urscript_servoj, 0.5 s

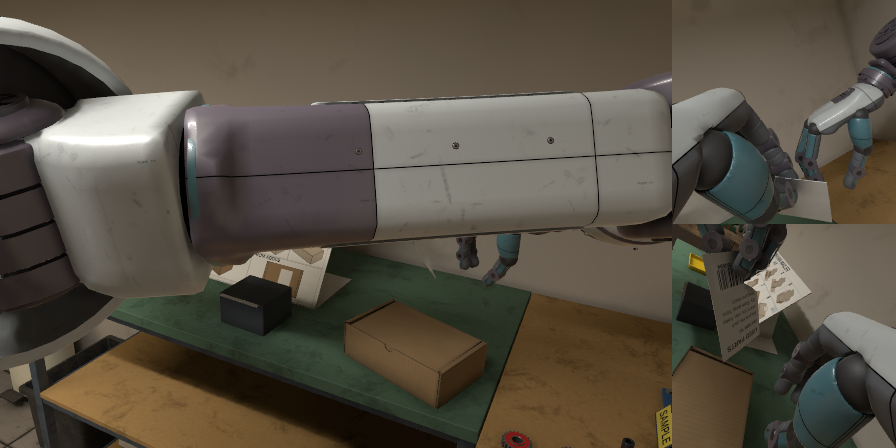R joints -67 129 61 80 157 -45 -80, 767 -247 1066, 7 26 -96, 29 92 27, 31, tips 21 32 153, 30 84 155, 6 83 154. L joints 65 24 -62 121 4 -71 73, 667 -148 1150, 46 -41 -79, -83 11 -54, 0, tips 21 -48 152, 29 -63 153, 6 -62 153. Torso joints 541. Base. Camera -109 -595 1470, 74 58 -34, 62 -78 3
servoj([-1.1668, 2.2435, 1.0574, 1.4038, 2.7386, -0.7781, -1.3976]) # right
rq_move(189) # right
set_thumb([0.021, 0.032, 0.153]) # right
set_index([0.030, 0.084, 0.155]) # right
set_middle([0.006, 0.083, 0.154]) # right
servoj([1.1296, 0.4117, -1.0861, 2.1072, 0.0649, -1.2306, 1.2685]) # left
rq_move(255) # left
set_thumb([0.021, -0.048, 0.152]) # left
set_index([0.029, -0.063, 0.153]) # left
set_middle([0.006, -0.062, 0.153]) # left
set_torso([0.541])
set_base([0.000, 0.000, 0.0000])

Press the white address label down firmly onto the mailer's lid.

servoj([-1.0705, 2.1625, 1.1703, 1.5030, 2.6008, -0.7722, -1.2956]) # right
rq_move(188) # right
set_middle([0.006, 0.083, 0.155]) # right
servoj([1.0182, 0.2517, -0.8400, 2.1746, -0.0074, -1.2951, 0.9665]) # left
set_thumb([0.023, -0.059, 0.150]) # left
set_index([0.029, -0.053, 0.151]) # left
set_middle([0.007, -0.058, 0.152]) # left
set_torso([0.488])
set_base([0.000, 0.000, 0.0002])
